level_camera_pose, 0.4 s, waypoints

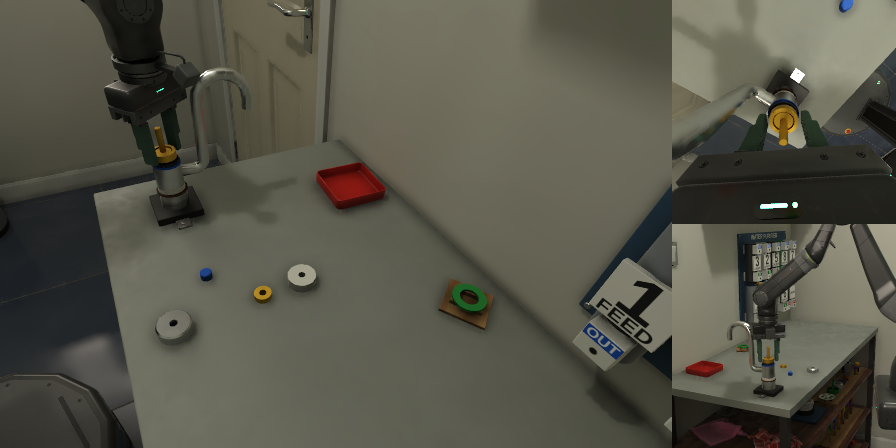R -262 355 569, 0 100 0, -37 0 -93, 46. Base. Camera 481, 5 66 75, 100 -7 0
R434589392500600500463500407046 B500500500

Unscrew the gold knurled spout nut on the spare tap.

R434589392500600500467500405006
